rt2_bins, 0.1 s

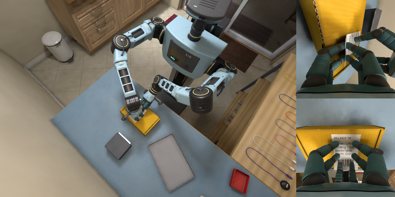R 513 -16 99, 0 0 -100, -3 -100 0, 30, tips 19 -23 131, 19 23 131, -19 23 131, -19 -23 131. L 450 -14 91, 74 -3 -67, 67 -2 74, 0, tips 19 6 129, 19 -4 130, -19 -5 131, -19 5 131. Base. Camera 658 185 963, -30 -23 -93, -66 75 3

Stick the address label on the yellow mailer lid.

0 128 128 124 128 128 128 186 128 128 128 128 128 128 128 128 128 128 128 128 128 128 128 128 128 128 255 128 128 128 128 128 128 128 128 128 128 128 128 128 128 128
